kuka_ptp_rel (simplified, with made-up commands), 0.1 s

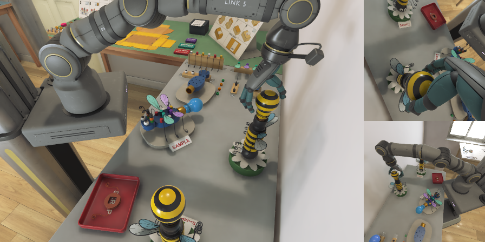R joints 9 55 -28 42 20 95 160, 561 -196 261, 47 -6 -88, -87 13 -47, 67, tips 13 -1 104, 20 79 105, 5 78 105. Torso joints 577. Base. Camera 286 -567 594, 11 71 -70, 99 -16 -2

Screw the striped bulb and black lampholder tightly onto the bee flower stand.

PTP_REL {A1 0.02, A2 -0.99, A3 0.78, A4 1.39, A5 -2.12, A6 -1.47, A7 -9.68}
GRIP(66.9)
